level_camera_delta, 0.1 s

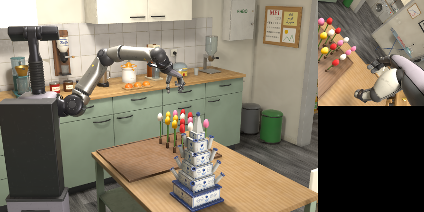R 70 424 1694, -1 100 0, 86 1 51, 50, tips 13 8 105, 20 70 105, 6 71 105, -8 34 55. Base. Camera 833, 0 28 96, 100 1 0

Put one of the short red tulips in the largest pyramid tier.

R520519536506512503500t500500500i500500500m500500500r500500500 B500500500
